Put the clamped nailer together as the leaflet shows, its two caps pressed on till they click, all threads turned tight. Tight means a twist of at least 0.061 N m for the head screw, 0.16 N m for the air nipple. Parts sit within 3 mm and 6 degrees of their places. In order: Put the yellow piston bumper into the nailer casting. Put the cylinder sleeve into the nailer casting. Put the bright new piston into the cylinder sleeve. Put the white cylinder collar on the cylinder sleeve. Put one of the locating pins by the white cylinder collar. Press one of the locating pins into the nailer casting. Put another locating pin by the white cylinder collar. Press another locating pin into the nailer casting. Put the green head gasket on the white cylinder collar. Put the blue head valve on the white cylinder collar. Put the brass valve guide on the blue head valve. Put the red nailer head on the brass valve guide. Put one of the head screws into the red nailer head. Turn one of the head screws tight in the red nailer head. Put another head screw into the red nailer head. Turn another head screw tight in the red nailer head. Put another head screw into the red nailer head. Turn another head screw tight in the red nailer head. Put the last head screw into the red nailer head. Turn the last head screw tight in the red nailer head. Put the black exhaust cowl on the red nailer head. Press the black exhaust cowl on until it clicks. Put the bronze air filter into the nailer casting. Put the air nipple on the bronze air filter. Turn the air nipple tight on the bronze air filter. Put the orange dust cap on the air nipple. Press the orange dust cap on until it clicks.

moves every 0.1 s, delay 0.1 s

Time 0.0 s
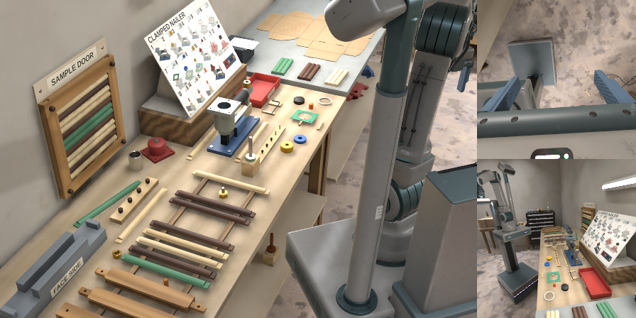C536 R632700589500600500595500531110e597620511

hold
B503500500
B512500500
B525500500
B537500500
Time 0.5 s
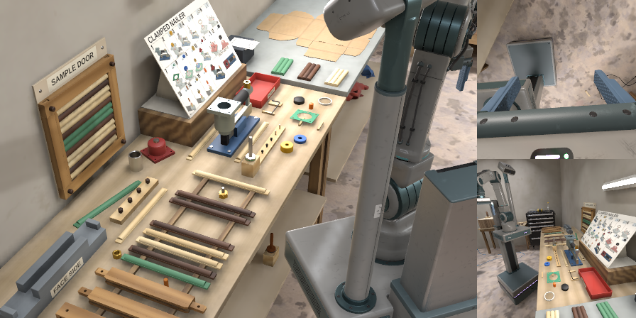C536 R632700591500600500595500531110e596620513

B548500500
B556500501
B562500501
B566500501
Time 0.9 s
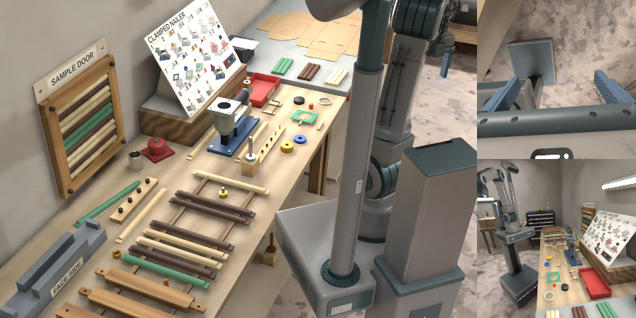C536 R625700611500600500595500531110e591620530

B567500500
B566500500
B562500500
B556500500
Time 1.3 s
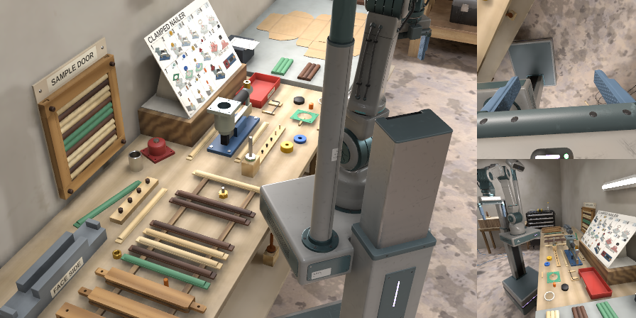C536 R616701638500600500595500531110e582620557

B548500500
B538500501
B526500501
B513500500
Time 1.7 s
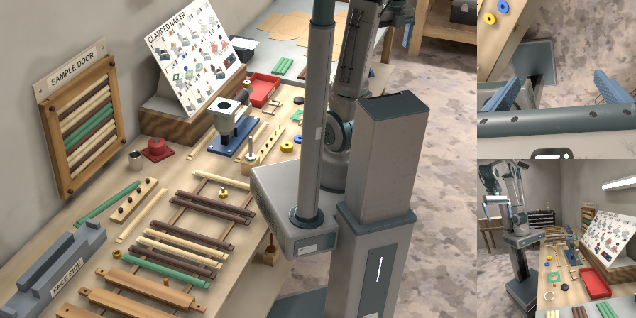C536 R610701656500600500595500531110e576620577

hold
hold
hold
hold
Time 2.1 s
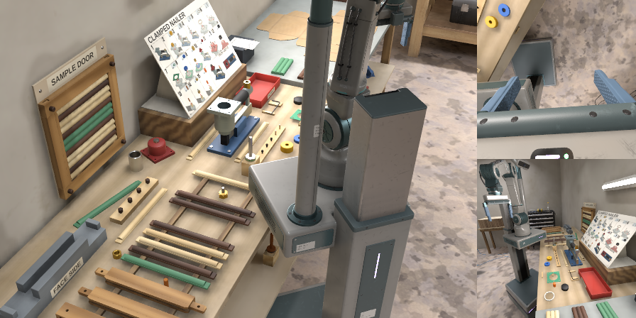C536 R610700657500600500595500531110e575620580

R498502500500499500485
R489511500500495500500
R479522501500490500467
R469532502500485500500
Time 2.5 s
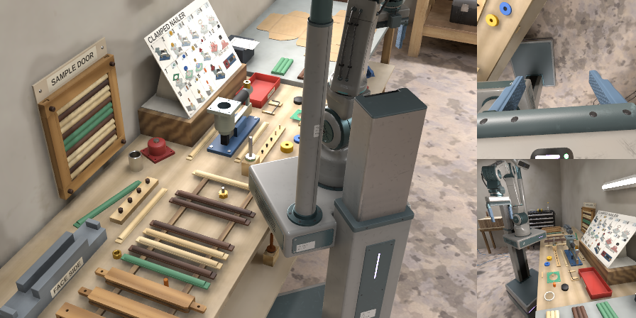C536 R607704658500600500593500536080e575620580

R463538502500482500490
R461541502500481500500
R461541502500481500500
R461540502500481500500
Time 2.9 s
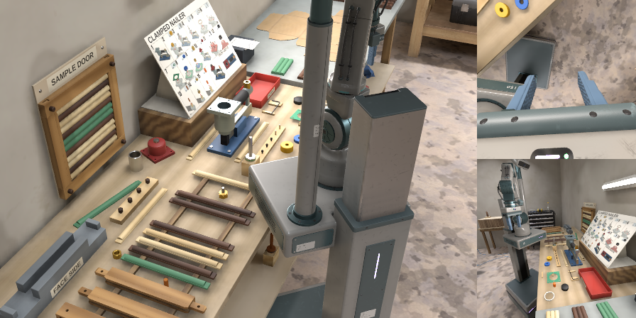C536 R592720658500600500581500558062e572620582

R461540502500480500500
R461540502500481500500
R461540502501481501500
R461540502501481501500
